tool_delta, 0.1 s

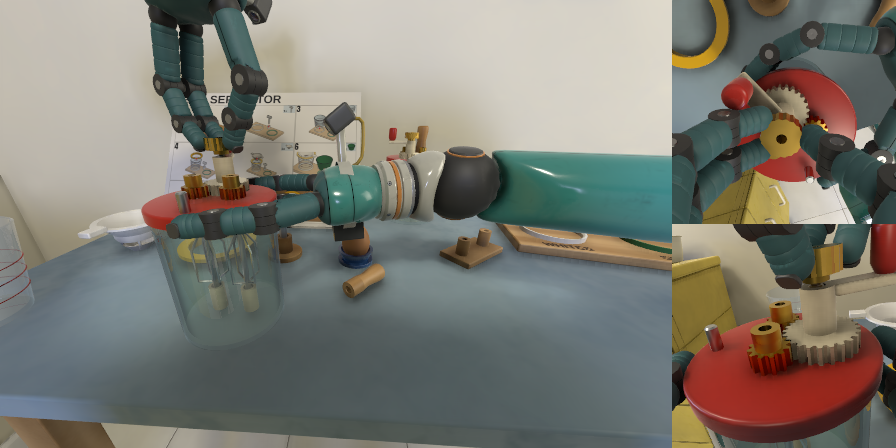R -106 72 219, -99 7 -11, -10 10 99, 105, tips 0 -63 146, 12 60 147, -12 57 147. L -110 7 241, -2 100 2, 87 2 -48, 16, tips 0 17 145, 12 -15 146, -12 -15 146. Base. Head -6 22. Camera 197, 0 38 93, 100 0 0

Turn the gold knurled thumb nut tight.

R500500500500500500485t500515502i500490501m500489501 L499500500500502559485t500491497i500507498m500505499
